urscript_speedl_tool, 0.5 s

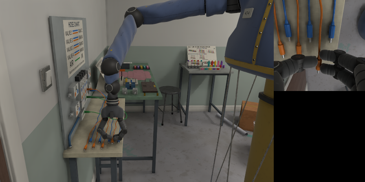R -113 563 914, 0 99 -17, 100 0 0, 3, tips 0 -15 158, 15 9 160, -15 13 160. Base. Camera 606, 0 32 95, 100 -1 0

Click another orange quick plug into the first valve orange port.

speedl(in_tool([0.030, -0.027, -0.124, 0.10, -0.01, 0.57]), a=5)
rq_move(255)
set_thumb([0.000, 0.007, -0.003])
set_index([0.000, -0.004, -0.002])
set_middle([0.000, -0.006, -0.002])
set_base([0.000, 0.000, 0.000])
